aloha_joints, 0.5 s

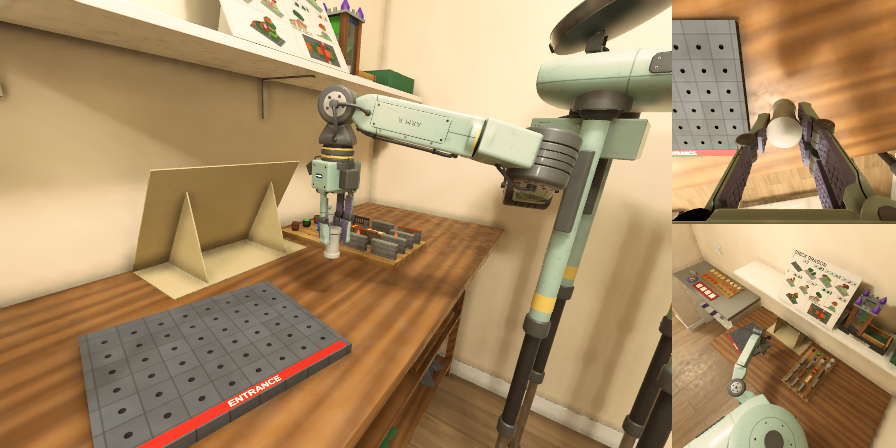R joints -111 104 82 79 77 100 33, 422 543 154, 1 -1 -100, -6 -100 1, 31. Torso joints 619. Base. Camera -10 969 355, 68 -68 -28, -69 -72 6
[-1.940, 1.815, 1.433, 1.377, 1.347, 1.747, 0.582, 0.26, 0.619, 0.000, 0.000, 0.000]

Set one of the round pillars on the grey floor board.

[-1.929, 1.801, 1.483, 1.039, 1.414, 1.762, 0.913, 0.00, 0.620, 0.000, 0.000, 0.000]
